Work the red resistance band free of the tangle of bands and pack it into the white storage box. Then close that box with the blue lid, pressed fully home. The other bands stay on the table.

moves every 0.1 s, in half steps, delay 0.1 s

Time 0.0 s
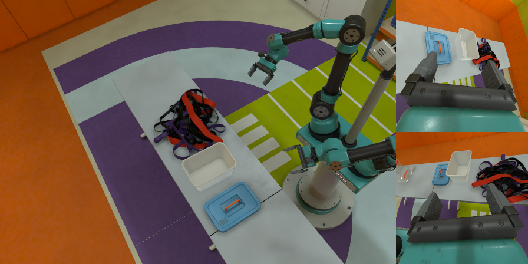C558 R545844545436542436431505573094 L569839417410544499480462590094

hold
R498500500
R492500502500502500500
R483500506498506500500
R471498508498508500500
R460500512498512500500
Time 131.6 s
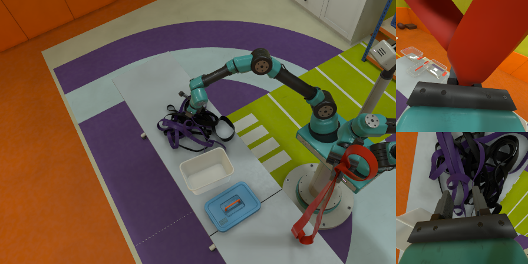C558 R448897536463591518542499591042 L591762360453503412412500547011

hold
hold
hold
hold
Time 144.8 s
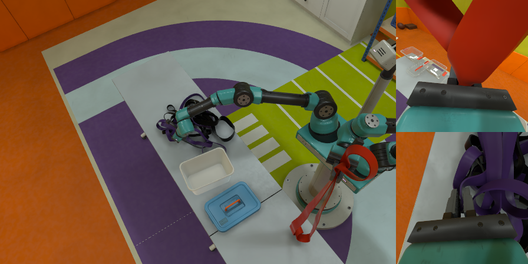C558 R419935516453586521542501591010 L591763360453504412412500547011

R500500500500500500495
R500500500500500500495
hold
hold
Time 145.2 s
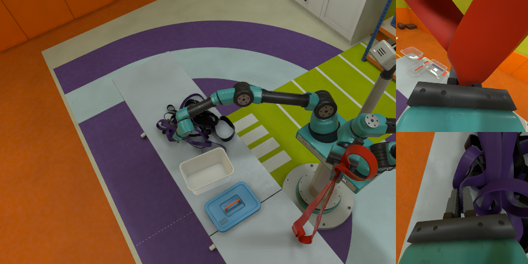C558 R420935516453586521542501591009 L591763360453504412412500547011

hold
hold
hold
hold
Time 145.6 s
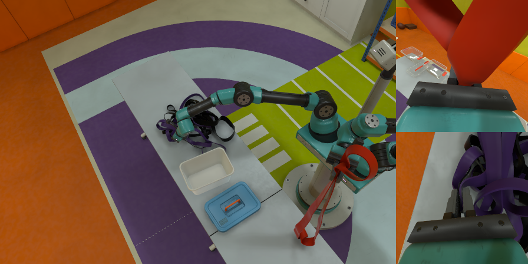C558 R420935516453586521542501591009 L591762360453503412412500547011

hold
hold
hold
hold
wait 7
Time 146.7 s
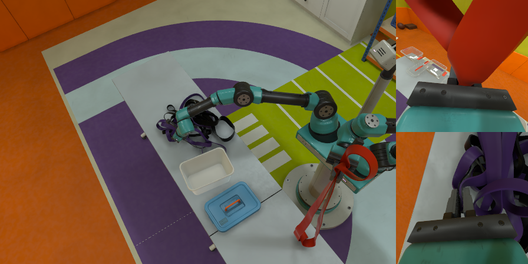C558 R420935516453586521542501591009 L591762360453503412412500547011

hold
hold
hold
hold
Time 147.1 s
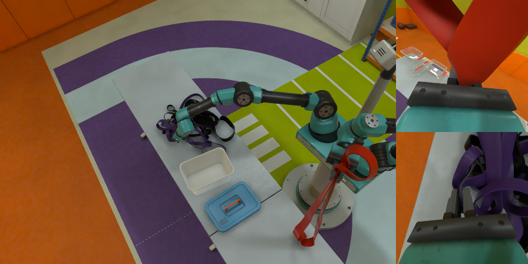C558 R420935516453586521542501591009 L591762360453503412412500547011

hold
hold
hold
hold
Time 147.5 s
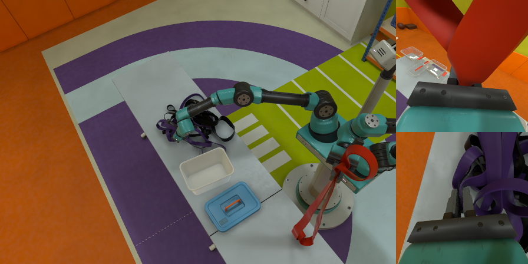C558 R420935516453586521542501591009 L591763360453503412412500547011

R493488514
R486476531
R480466549502502500500
R475466558
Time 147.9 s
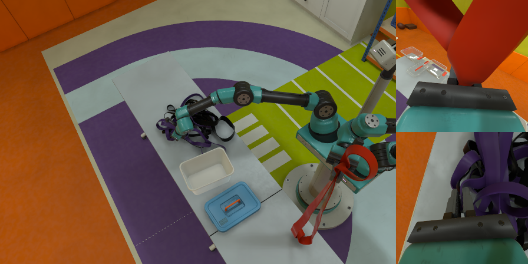C558 R418933520453586521542501591009 L591762360453503412412500547011

R474478563500502502500
R477494564500502502500
R478504564502502502500
R478510564502502502500
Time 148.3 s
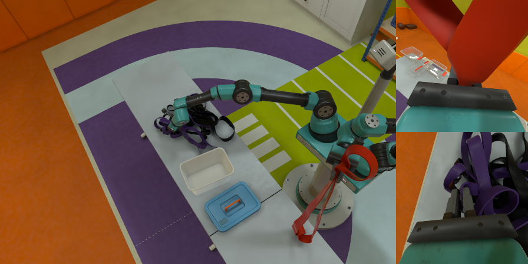C558 R413928533453586522543501590009 L591763360453504412412500547011

R480514561
R480514563500502502500
R483512555
R487508544502500502500
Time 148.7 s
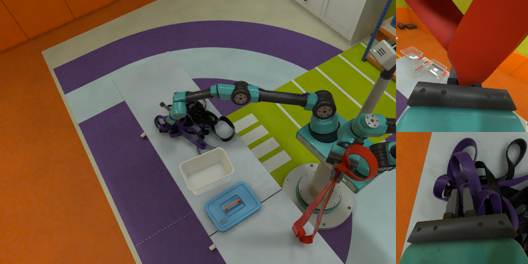C558 R409930546453585523545501589009 L591762360453503412412500547011

R491506524
R495502507502500502533
hold
R500500502500502500500
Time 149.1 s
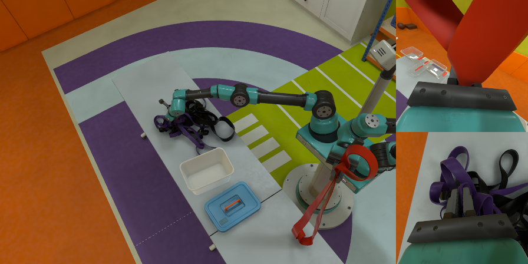C558 R407931552452585523544501590015 L591763360453504412412500547011

hold
hold
hold
hold
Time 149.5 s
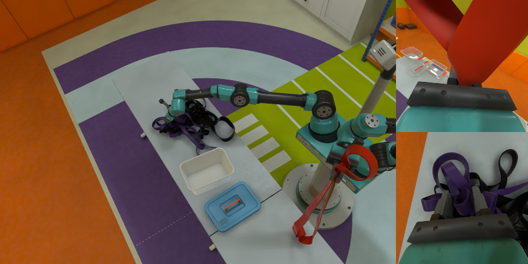C558 R407931552452585523545501589042 L591762360453504412412500547011

hold
hold
hold
R500498500
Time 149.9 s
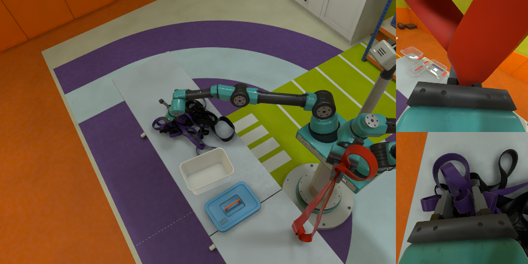C558 R407931552452585523545501589042 L591762360453504412412500547011

R504482499
R507462496
R509444494
R511438494
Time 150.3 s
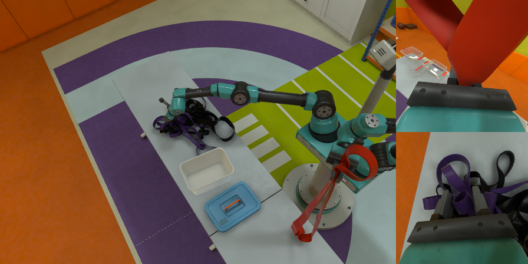C558 R408927552452585523545501589042 L591762360453504412412500547011

R513432495
R513434495
R511442496
R509456494
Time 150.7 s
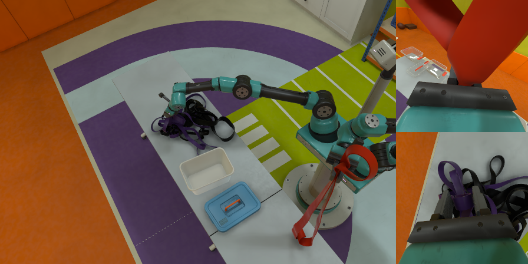C558 R410913551452585523545501589042 L591762360453503412412500547011

R505476497
R500494500
hold
R500500500
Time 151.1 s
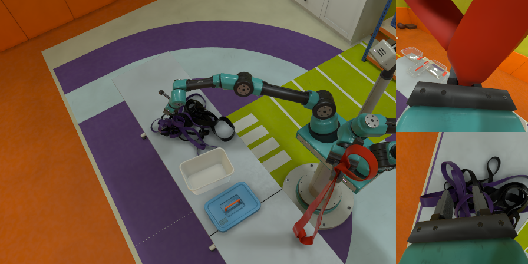C558 R411907550452585524545501589042 L591762360453503412412500547011

hold
hold
hold
hold
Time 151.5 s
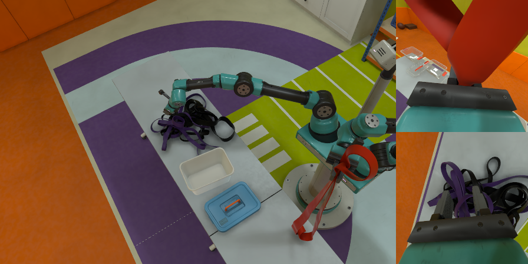C558 R411907550452585523545501589042 L591763360453504412412500547011

hold
hold
hold
hold
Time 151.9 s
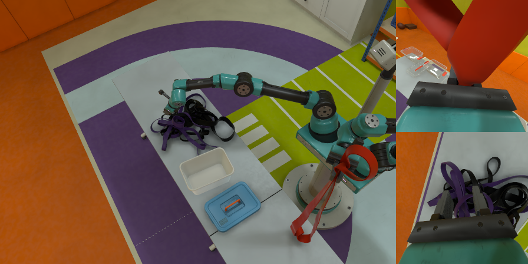C558 R411907550452585523545501589042 L591762360453504412412500547011

hold
hold
hold
hold
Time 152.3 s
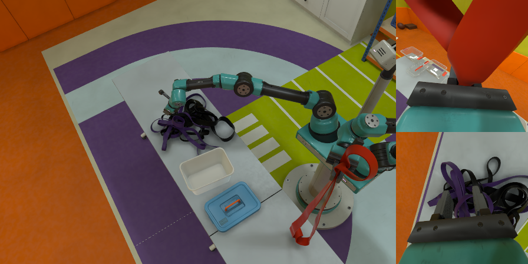C558 R411907550452585523545501589042 L591762360453503412412500547011

hold
hold
hold
hold
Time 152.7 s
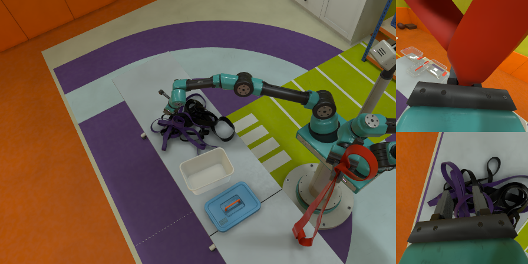C558 R411907550452585523545501589042 L591762360453503412412500547011

hold
hold
hold
hold
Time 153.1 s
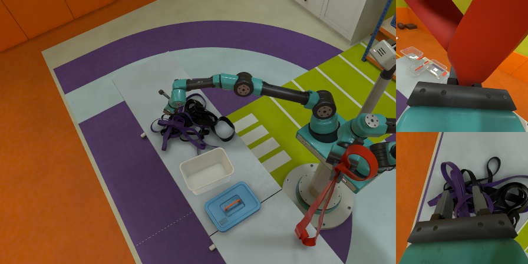C558 R411907550452585523545501589042 L591762360453503412412500547011

hold
hold
hold
hold
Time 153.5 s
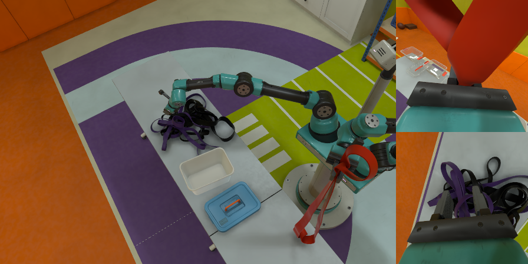C558 R411907550452585523545501589042 L591762360453504412412500547011

hold
hold
hold
hold
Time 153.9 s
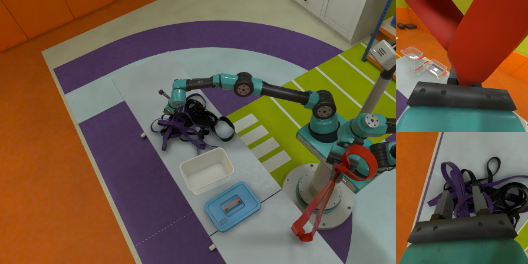C558 R411907550452585523545501589042 L591762360453504412412500547011

hold
hold
hold
hold
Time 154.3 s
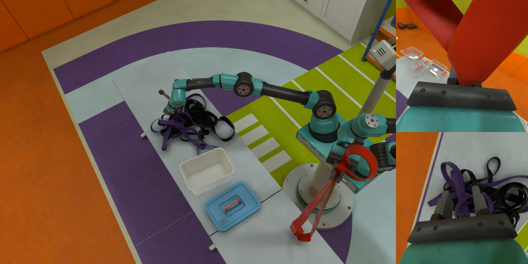C558 R411907550452585523545501589042 L591762360453504412412500547011

hold
hold
hold
hold
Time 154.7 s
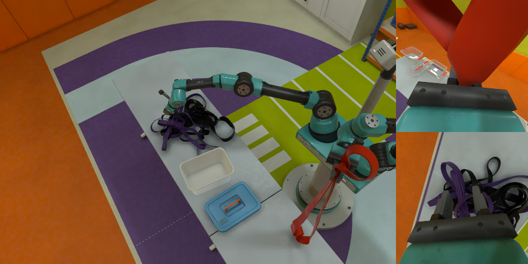C558 R411907550452585523545501589042 L591762360453504412412500547011

hold
hold
hold
hold
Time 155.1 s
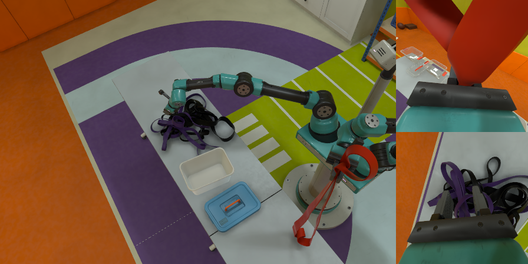C558 R411907550452585523545501589042 L591762360453503412412500547011

hold
hold
hold
hold
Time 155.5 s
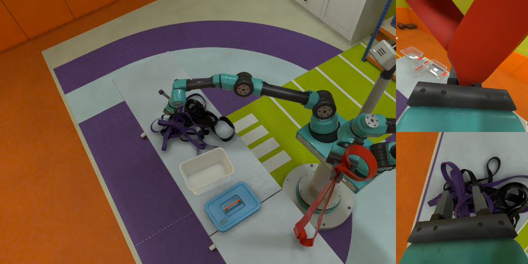C558 R411907550452585523545501589042 L591762360453503412412500547011

hold
hold
hold
hold
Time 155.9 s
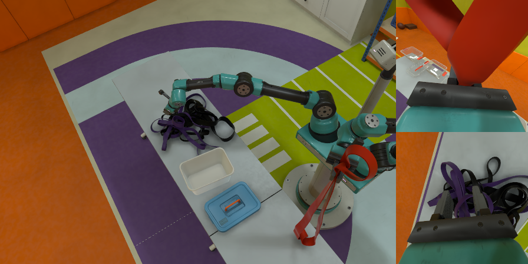C558 R411907550452585523545501589042 L591762360453503412412500547011

hold
hold
hold
hold
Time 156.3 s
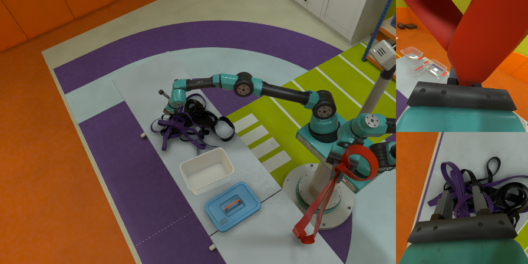C558 R411907550452585523545501589042 L591762360453504412412500547011

hold
hold
hold
hold
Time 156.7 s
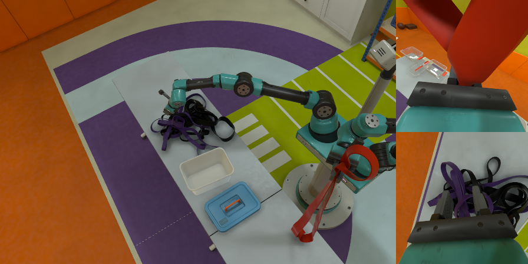C558 R411907550452585523545501589042 L591762360453504412412500547011

hold
hold
hold
hold
